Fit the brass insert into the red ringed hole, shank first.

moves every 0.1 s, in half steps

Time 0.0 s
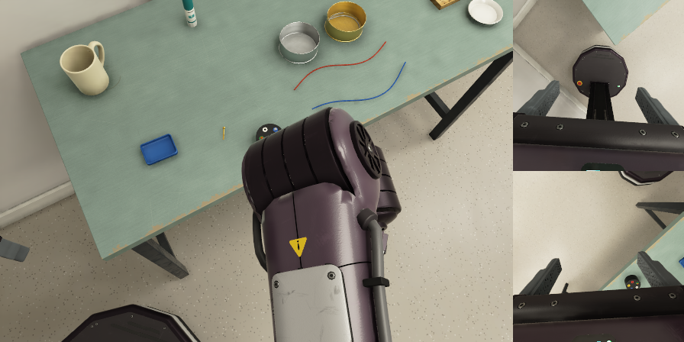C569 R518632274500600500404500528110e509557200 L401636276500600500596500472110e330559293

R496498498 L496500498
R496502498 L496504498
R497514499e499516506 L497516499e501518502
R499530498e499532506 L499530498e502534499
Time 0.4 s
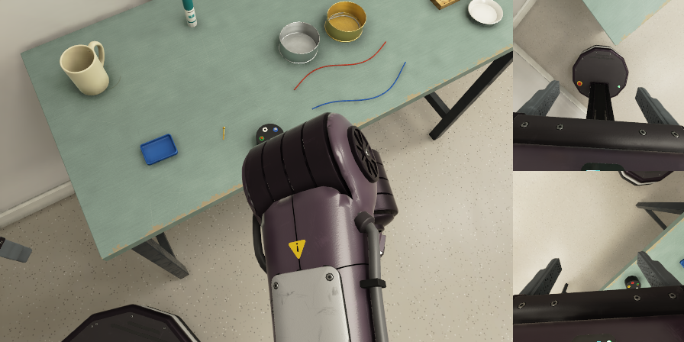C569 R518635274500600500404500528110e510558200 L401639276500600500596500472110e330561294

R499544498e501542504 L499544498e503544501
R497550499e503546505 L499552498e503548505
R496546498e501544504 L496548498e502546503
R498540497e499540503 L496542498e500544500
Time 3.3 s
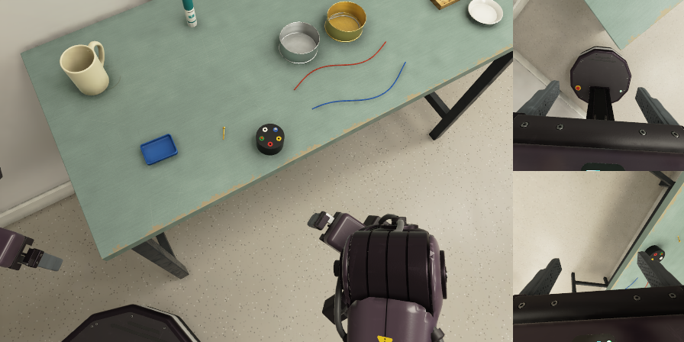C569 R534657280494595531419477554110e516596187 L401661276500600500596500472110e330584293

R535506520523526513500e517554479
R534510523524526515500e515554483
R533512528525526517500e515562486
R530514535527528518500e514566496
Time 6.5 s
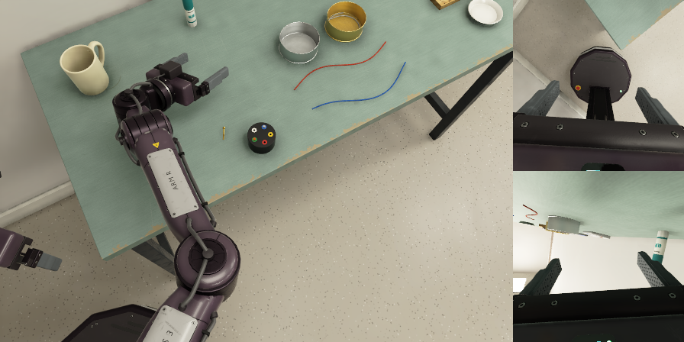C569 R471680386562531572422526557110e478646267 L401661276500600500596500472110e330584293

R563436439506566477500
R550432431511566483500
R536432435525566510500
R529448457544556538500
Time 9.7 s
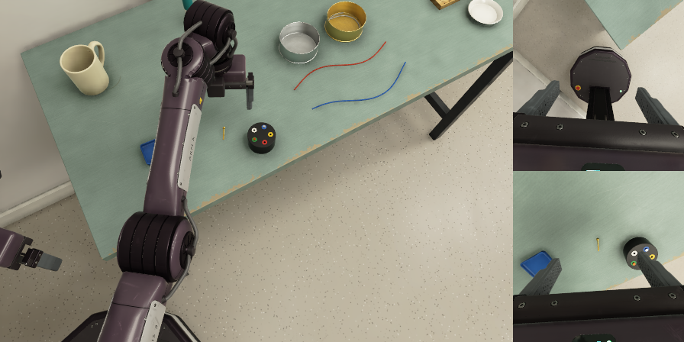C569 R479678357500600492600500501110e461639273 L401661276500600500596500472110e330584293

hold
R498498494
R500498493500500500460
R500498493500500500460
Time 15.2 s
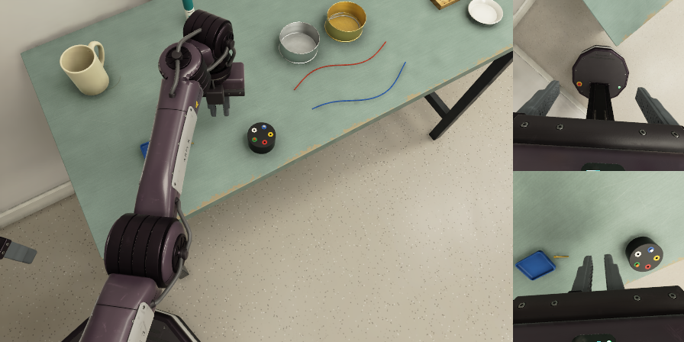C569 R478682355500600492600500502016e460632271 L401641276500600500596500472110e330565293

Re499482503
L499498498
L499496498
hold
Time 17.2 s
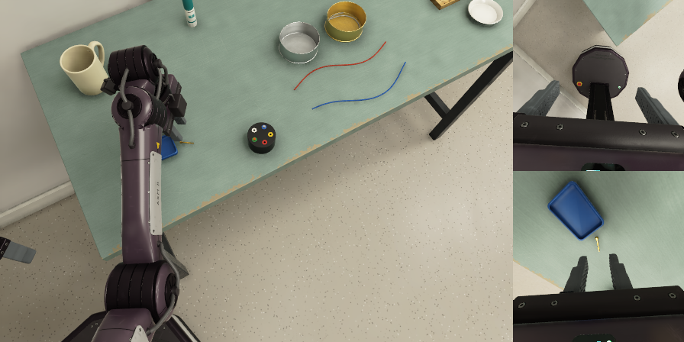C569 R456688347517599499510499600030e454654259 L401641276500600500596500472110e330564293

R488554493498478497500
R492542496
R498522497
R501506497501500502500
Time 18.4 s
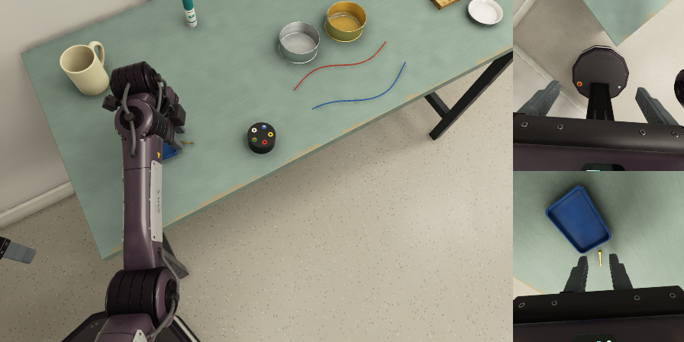C569 R454696346517599500503499600030e453656257 L401641276500600500596500472110e330564293

hold
hold
hold
R502508499500500500486
R500518500
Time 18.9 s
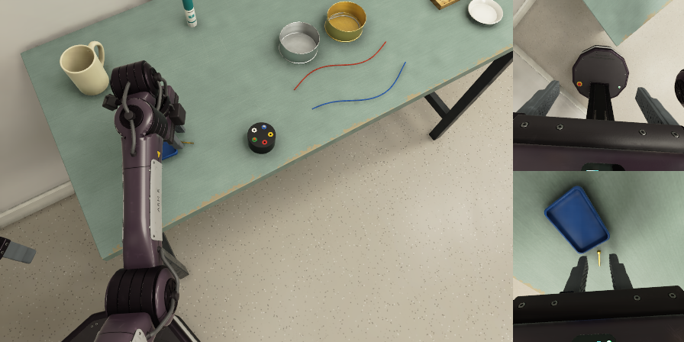C569 R454697346517599500503500600030e453656257 L401641276500600500596500472110e330564293

R500520500
R501518497
R501518497500500500500
R500520500
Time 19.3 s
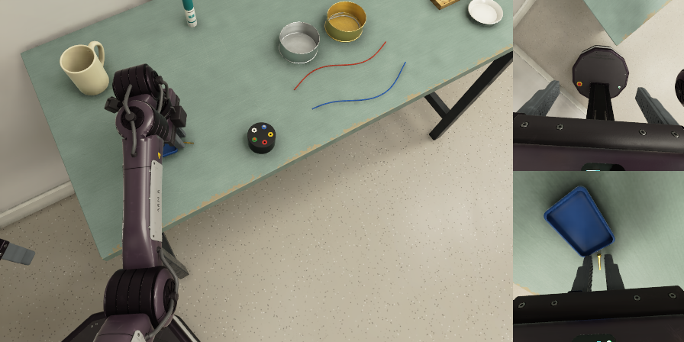C569 R454699346517598500504500600017e453655257 L401641275500600500596500472110e330564293

hold
hold
hold
R499520498
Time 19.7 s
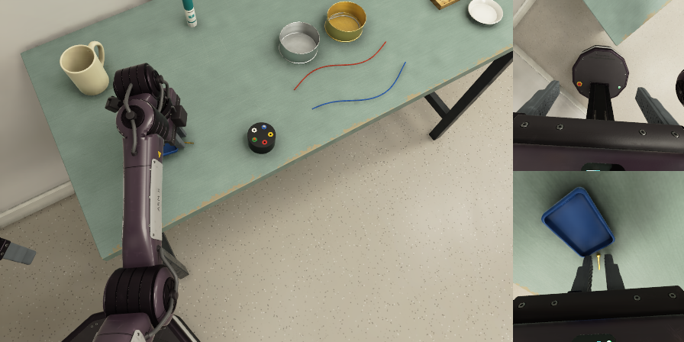C569 R455699347517598499504500600017e453655258 L401641275500600500596500472110e330564293

hold
hold
hold
R496530498
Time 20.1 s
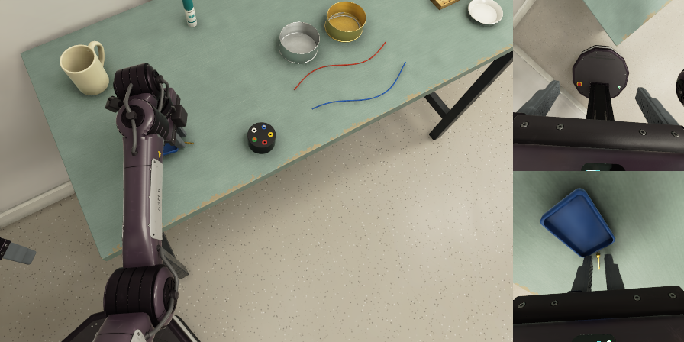C569 R455699347517598499503500600017e453655258 L401641275500600500596500472110e330564293

R496538498
R493540497
R496524498500500500484
hold
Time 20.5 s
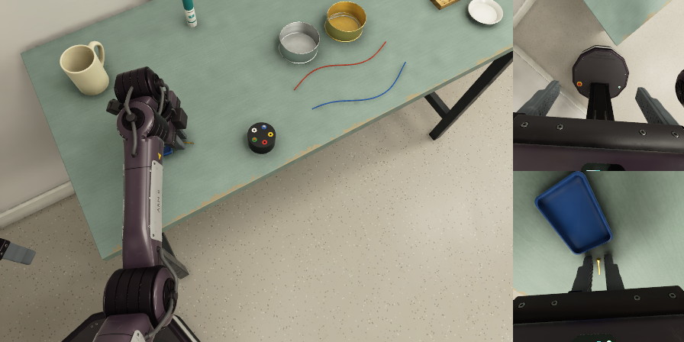C569 R454701347518598499503500600016e453655258 L401641275500600500596500472110e330564293

hold
hold
hold
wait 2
R499520496
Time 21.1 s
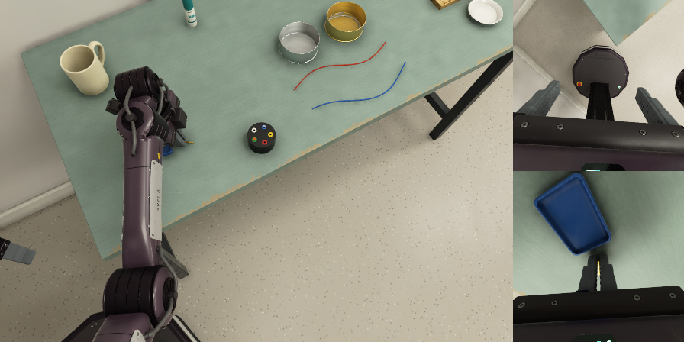C569 R454701347518598500503500600004e453655258 L401641275500600500596500472110e330564293

hold
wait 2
Re489498502
hold
Re487494506
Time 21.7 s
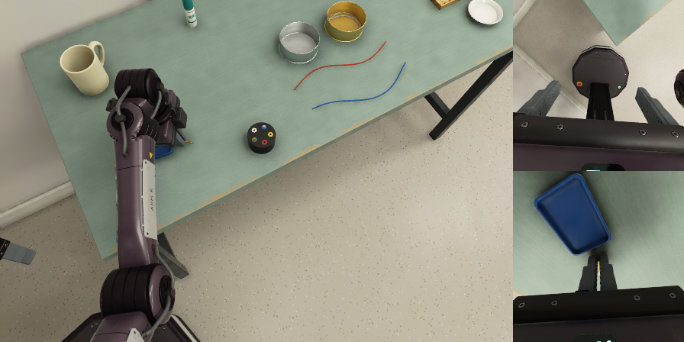C569 R454701347517599500504500600004e452655258 L401641275500600500596500472110e330564293

hold
R501516494e489494505
R501510494
R509486492502504503500
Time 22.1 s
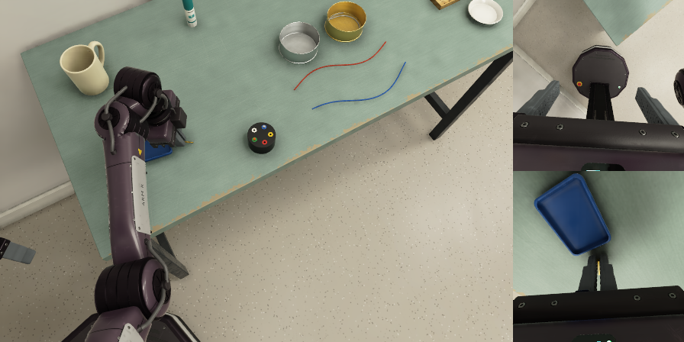C569 R454701347517598500503500600004e451653259 L401641276500600500596500472110e330564293

R521458488507506507500
R538436485521514517500
R551434479534526530500
R564444474538530540500
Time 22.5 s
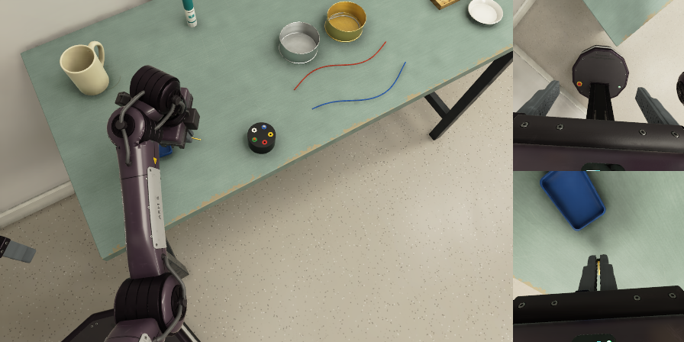C569 R460692345508599510512489599004e457660252 L401641276500600500596500472110e330564293

R576454474537530542500
R583462477535530546500
R588470473534528547500
R589480472530526550500
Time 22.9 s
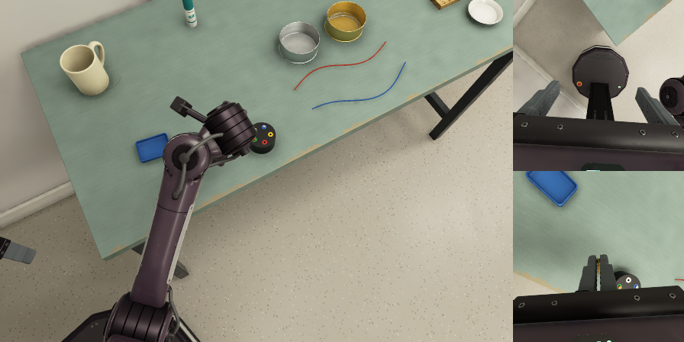C569 R479681339478588542544471585004e449665247 L401641276500600500596500472110e330564293

R588486471527524552500e481462544
R583492474525522553500e508450552
R578498477525520556500
R569504481521516558500
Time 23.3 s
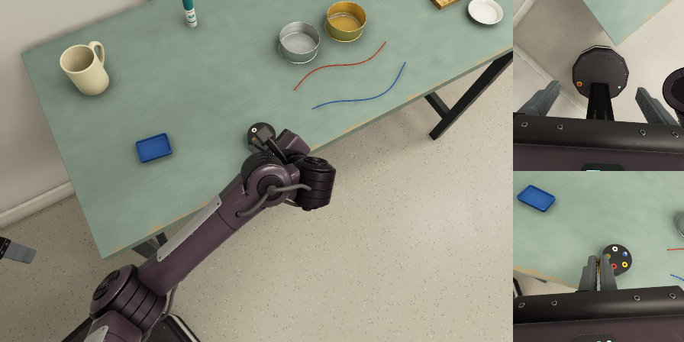C569 R498680333456563564569478569004e449656257 L401641276500600500596500472110e330564293

R561510484521512558500
R549520487525506553500
R538526492529500543500
R519522497519498526500
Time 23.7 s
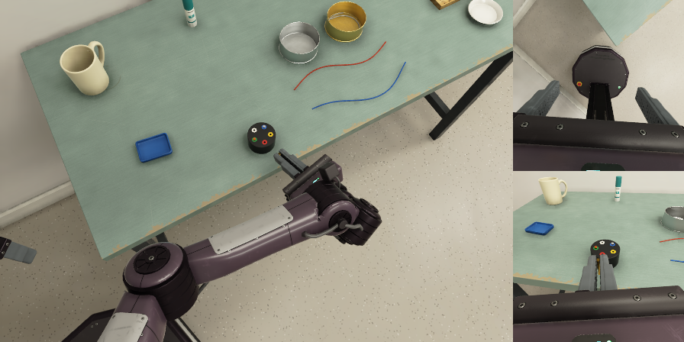C569 R509684331441532574577494564004e465646262 L401641276500600500596500472110e330564293

R504514499508500509500
R496508501
hold
hold
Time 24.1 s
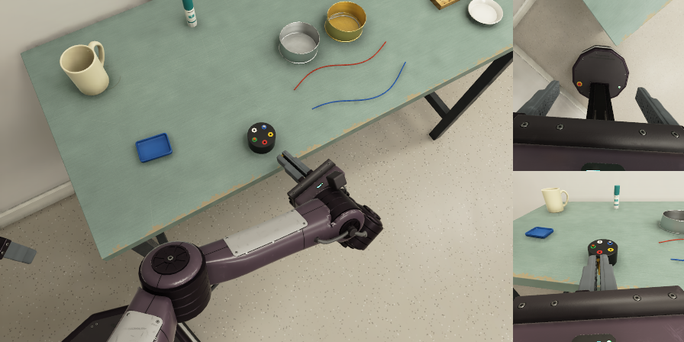C569 R511687331438523575577496564004e468645262 L401641276500600500596500472110e330564293

hold
hold
R492494506
R482488517
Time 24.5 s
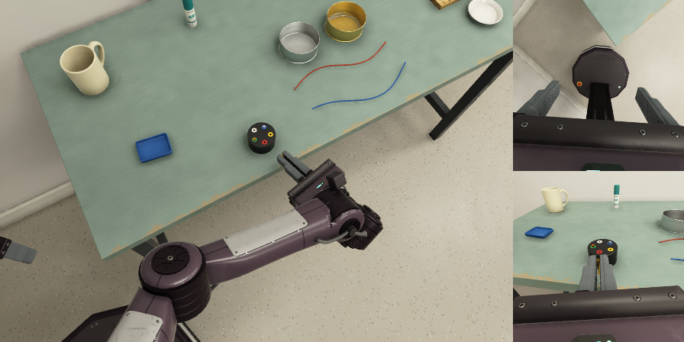C569 R510686332439523576577496564004e467645262 L402641276500600500596500472110e330564293

R472486533
R465488542499498498500
R468494535
R476500525
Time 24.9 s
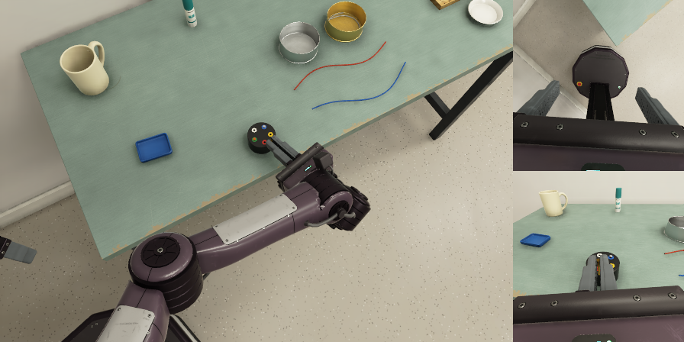C569 R504684340438524575576496565004e465641265 L401641276500600500596500472110e330564293

R484504513
R493504504
R497500499
hold
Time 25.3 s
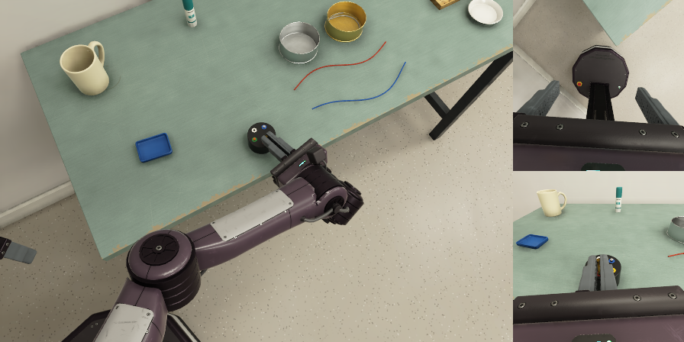C569 R502686342438524575576496565004e464641265 L401641276500600500596500472110e330564293

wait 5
R496498498
hold
R496498498
hold
hold
hold
R497498499
R496498501
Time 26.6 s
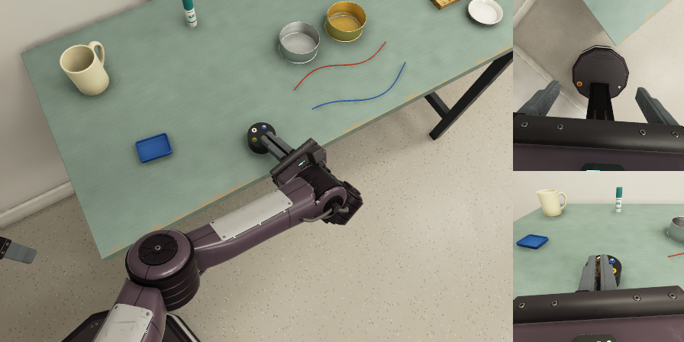C569 R502686342438524575576496565004e464641266 L401641276500600500596500472110e330564293

hold
R494500499
hold
R497500499
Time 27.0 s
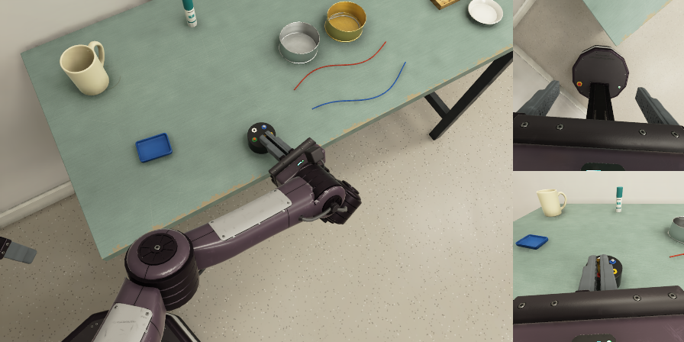C569 R502686343438524575576496565004e464641266 L401641276500600500596500472110e330564293

R499502498
R499504498
R498506497
R498508497
